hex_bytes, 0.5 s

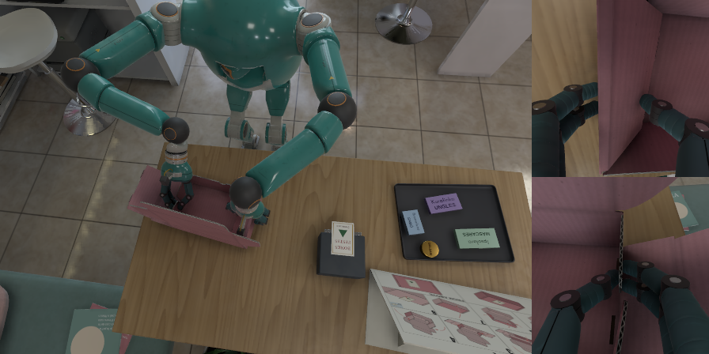R -314 846 248, -15 72 -67, -98 -4 17, 0, tips 0 -8 146, 12 8 148, -12 7 146. L -98 849 214, -8 100 3, -96 -9 27, 42, tips 0 30 145, 12 -29 146, -12 -29 146. Base. Camera 891, -5 93 37, 100 5 0

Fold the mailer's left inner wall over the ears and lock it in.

800800800800800800FFF8008117F98008008008008008007FF7DD87BA5F807803C478007CE7FF800831800800832800800800800
